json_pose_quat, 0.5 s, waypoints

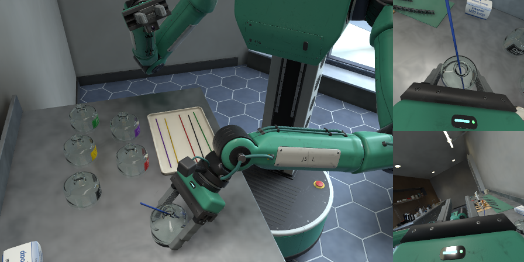R 499 -194 313, 64 71 31, 77 -59 -24, 34. L 781 18 20, 62 -36 -70, -50 -86 -1, 75. Camera 1110 282 610, -66 -40 -63, -51 86 0
{"right": {"position": [0.499, -0.194, 0.313], "rotation": [0.420, -0.564, -0.169, -0.691], "gripper": 0.034}, "left": {"position": [0.781, 0.018, 0.020], "rotation": [0.098, 0.890, -0.242, 0.374], "gripper": 0.075}}

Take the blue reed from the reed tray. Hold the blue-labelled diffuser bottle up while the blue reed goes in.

{"right": {"position": [0.499, -0.195, 0.313], "rotation": [0.420, -0.563, -0.169, -0.691]}, "left": {"position": [0.778, 0.018, 0.022], "rotation": [0.099, 0.889, -0.242, 0.376], "gripper": 0.102}}
